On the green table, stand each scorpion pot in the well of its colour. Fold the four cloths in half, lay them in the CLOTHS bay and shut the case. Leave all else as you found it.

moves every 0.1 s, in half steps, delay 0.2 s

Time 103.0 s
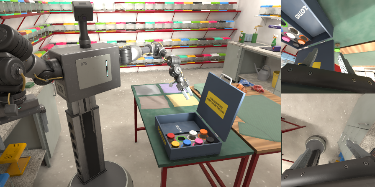C525 R411594365500600500427500431110e359514400 L589650561547580464561500579063e523579639

L565488545500536500500
L574490534500536500500
L572494526500532498500
L563494519499526498500
L546496513498520500500
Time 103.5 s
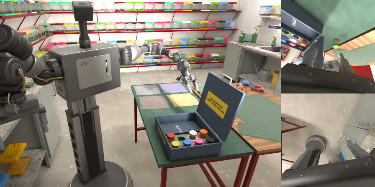C525 R411594365500600500427500431110e359514400 L604647574534580450582501557063e527577636

L531496509500514500500
L513498505
hold
hold
L500500500
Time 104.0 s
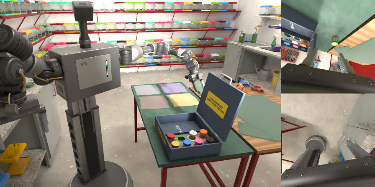C525 R411594365500600500427500431110e359514400 L612646577527579445589501545063e534576631

R500508500e500510500 L502508500e500516500
R500524500e500524500 L502524500e500530500
R500542500e500540500 L500542500e500542500
R500554500e499548498 L498554500e500546500
R500556500e499550496 L498556500e500546500
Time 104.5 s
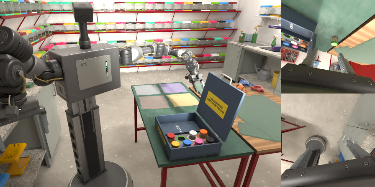C525 R411597365500600500427500431110e359518400 L613649577528579445589500545063e534581631

R500548500e499546498 L500546500e500544500
R500544500e500544500 L500544500e500544500
R500542500e500544500 L500542500e500544500
R500542500e500544500 L500542500e500544502
R500534500e501540504 L500532500e498544501
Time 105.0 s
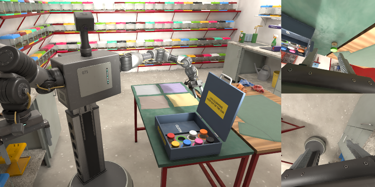C525 R411610365500600500427500431110e359530399 L612662577528579445589500545063e534592631

Re501524506 L500516500e498530501
hold
hold
hold
hold
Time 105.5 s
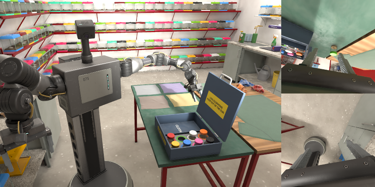C525 R411615365500600500427500431110e359535400 L612667577528579445589500545063e534598631

L508502494
L516506485
L530510476500502500500
L541512469
L548514462
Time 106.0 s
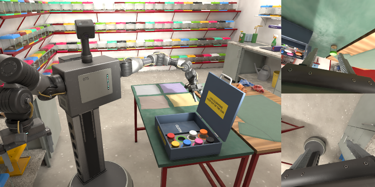C525 R411615365500600500427500431110e359535400 L614668575527579445589500545063e537598628

L550514456500502500500
L552514457
L551514459500502498500
L551516461
L547518460
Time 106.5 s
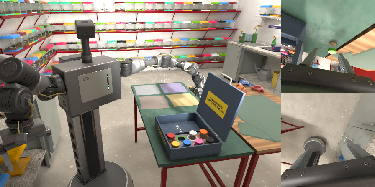C525 R411615365500600500427500431110e359535400 L627672565526579445590501544063e549598614

L542522461500502500500
L536524463
L528526468
L521530472
L516530477
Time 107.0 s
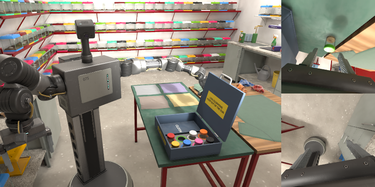C525 R411615365500600500427500431110e359535400 L637677556525579444591501542063e557602598

L511528478
L511528478
L511528480
L510528478
L509528480
